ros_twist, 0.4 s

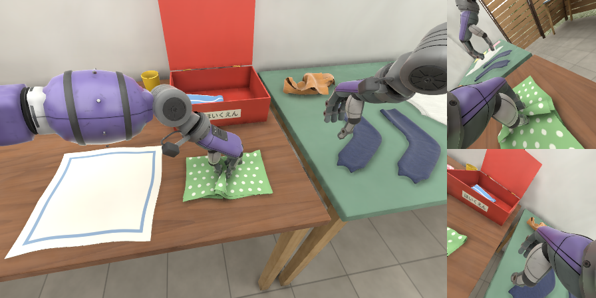R 594 -214 123, 0 0 -100, 98 18 0, 42, tips 15 18 124, 21 76 126, 4 75 125, -13 76 122. L 516 34 16, 1 0 -100, -18 98 0, 1, tips 14 -34 125, 22 -50 126, 4 -50 125, -13 -47 121. Base. Head 6 46. Camera 192 8 433, 69 7 -72, 10 -100 0

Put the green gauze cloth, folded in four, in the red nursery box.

right_twist: {linear: {x: 0.000, y: 0.000, z: 0.000}, angular: {x: 0.00, y: 0.00, z: 0.00}}
right_gripper: {position: 0.042}
right_thumb: {thumb_x: 0.000, thumb_y: 0.000, thumb_z: 0.000}
right_index: {index_x: 0.000, index_y: 0.000, index_z: 0.000}
right_middle: {middle_x: 0.000, middle_y: 0.000, middle_z: 0.000}
right_ring: {ring_x: 0.000, ring_y: 0.000, ring_z: 0.000}
left_twist: {linear: {x: 0.001, y: 0.000, z: 0.023}, angular: {x: 0.00, y: 0.00, z: 0.00}}
left_gripper: {position: 0.000}
left_thumb: {thumb_x: 0.000, thumb_y: 0.000, thumb_z: 0.000}
left_index: {index_x: 0.000, index_y: 0.000, index_z: 0.000}
left_middle: {middle_x: 0.000, middle_y: 0.000, middle_z: 0.000}
left_ring: {ring_x: 0.000, ring_y: 0.000, ring_z: 0.000}
cmd_vel: {linear: {x: 0.000, y: 0.000}, angular: {z: 0.000}}
head: {pan: 0.00, tilt: 0.00}
